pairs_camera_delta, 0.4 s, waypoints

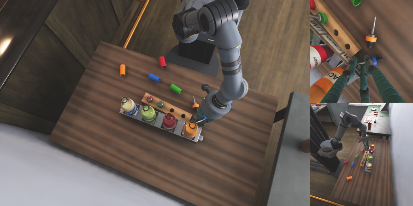R 197 82 950, -23 45 86, 44 -74 50, 28. Camera 984, -8 -30 -95

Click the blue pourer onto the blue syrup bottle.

position x=+1 y=+3 z=+6 rotation rx=+0.0 ry=-0.1 rz=-0.2 grip=-10
